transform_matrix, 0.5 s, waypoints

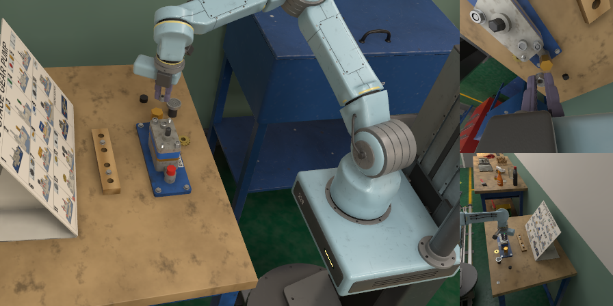R 499 -277 147, 0 0 -100, 88 -48 0, 12. Camera 821 788 1071, -32 -65 -69, -94 28 17
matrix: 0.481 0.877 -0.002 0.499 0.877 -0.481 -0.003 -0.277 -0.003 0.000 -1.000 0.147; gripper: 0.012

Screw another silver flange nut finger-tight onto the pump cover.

matrix: 0.173 0.985 0.001 0.515 0.985 -0.173 0.001 -0.178 0.001 0.001 -1.000 0.146; gripper: 0.000
